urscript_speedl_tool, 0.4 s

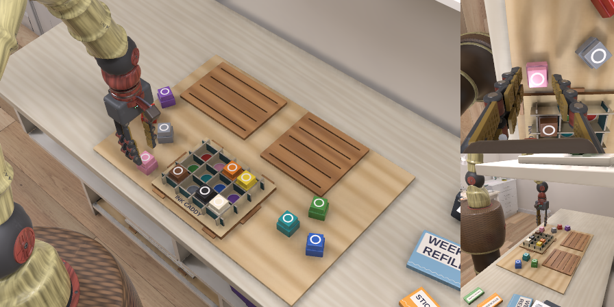R -283 1208 1025, 1 100 -1, 68 0 73, 42. Base. Camera 2109, -5 77 63, 100 7 0

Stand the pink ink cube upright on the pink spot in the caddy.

speedl(in_tool([-0.004, 0.000, -0.001, -0.01, 0.01, 0.00]), a=5)
rq_move(175)
set_base([0.000, 0.000, 0.000])
